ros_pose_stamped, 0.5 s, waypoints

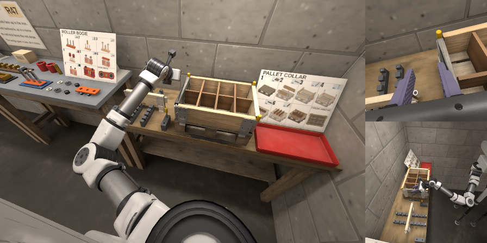R 877 263 1036, 82 3 -57, 4 -100 0, 40. Base. Camera 247 23 1411, 66 20 -73, 29 -96 0
pose: {position: {x: 0.8770, y: 0.2631, z: 1.0355}, orientation: {x: -0.885, y: -0.017, z: -0.465, w: 0.010}}
gripper: {position: 0.0396}
base: {forward: 0.0000, left: 0.0000, turn_left: 0.000}

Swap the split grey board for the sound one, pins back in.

pose: {position: {x: 1.0263, y: 0.2238, z: 1.0358}, orientation: {x: -0.877, y: -0.015, z: -0.481, w: 0.012}}
base: {forward: 0.0002, left: 0.0000, turn_left: 0.000}
